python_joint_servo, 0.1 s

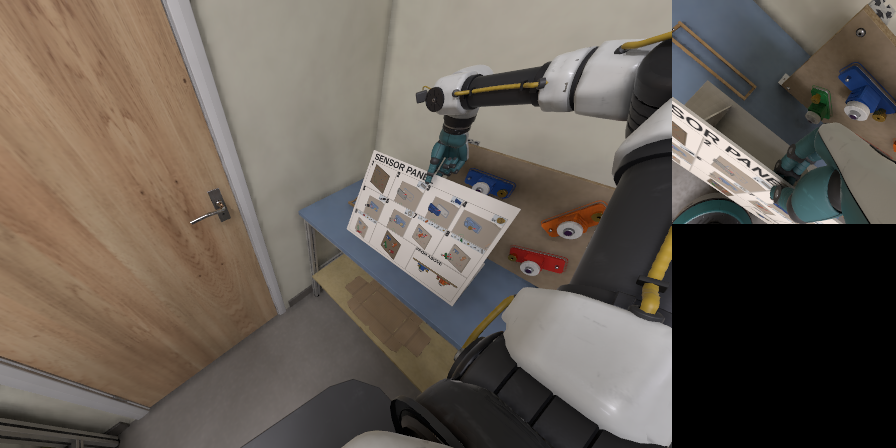R joints -16 125 88 119 -73 76, 403 -537 1220, -12 49 -86, 21 -84 -51, 0, tips 15 40 124, 23 52 125, 6 51 124, -10 43 56, -22 42 51. Torso joints 434. Base. Head -30 42. Camera 65 -46 1544, 64 -37 -67, -50 -87 0
arm.servo_j([-0.284, 2.182, 1.544, 2.069, -1.270, 1.334])
arm.gripper.move(0.000)
arm.move_thumb(0.015, 0.040, 0.124)
arm.move_index(0.023, 0.052, 0.125)
arm.move_middle(0.006, 0.051, 0.124)
arm.move_ring(-0.010, 0.043, 0.056)
arm.move_little(-0.022, 0.042, 0.051)
torso.move(0.434)
base.move(0.000, 0.000, 0.000)
head.move(-0.521, 0.732)

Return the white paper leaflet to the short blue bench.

arm.servo_j([-0.180, 2.050, 1.576, 1.934, -1.347, 1.352])
arm.move_thumb(0.018, 0.075, 0.104)
arm.move_index(0.020, 0.038, 0.118)
arm.move_middle(0.004, 0.034, 0.114)
